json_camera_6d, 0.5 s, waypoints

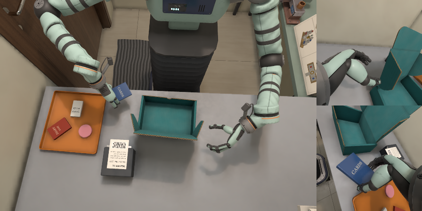R -187 -40 886, 0 7 100, 45 89 -6, 56, tips 12 4 105, 18 72 105, 4 72 105. L 192 114 768, -86 -1 52, 15 -96 23, 54, tips 13 -6 104, 18 -72 105, 4 -73 105. Base. Camera 1779, -1 -33 -94
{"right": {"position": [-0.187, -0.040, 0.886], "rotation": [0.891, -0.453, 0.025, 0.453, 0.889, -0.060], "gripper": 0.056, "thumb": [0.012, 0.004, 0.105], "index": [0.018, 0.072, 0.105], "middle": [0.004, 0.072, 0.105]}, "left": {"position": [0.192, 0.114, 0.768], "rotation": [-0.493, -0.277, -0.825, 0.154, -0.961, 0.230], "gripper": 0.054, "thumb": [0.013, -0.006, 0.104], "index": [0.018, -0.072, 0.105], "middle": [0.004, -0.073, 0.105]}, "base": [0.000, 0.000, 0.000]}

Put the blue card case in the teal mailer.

{"right": {"position": [-0.039, -0.047, 0.883], "rotation": [0.999, -0.002, -0.046, -0.003, 0.993, -0.122], "gripper": 0.041, "thumb": [0.013, 0.025, 0.103], "index": [0.017, 0.058, 0.104], "middle": [0.004, 0.064, 0.104]}, "left": {"position": [0.193, 0.114, 0.768], "rotation": [-0.493, -0.277, -0.825, 0.154, -0.961, 0.231], "gripper": 0.054, "thumb": [0.013, -0.005, 0.104], "index": [0.018, -0.073, 0.105], "middle": [0.003, -0.073, 0.105]}, "base": [0.000, 0.000, 0.000]}
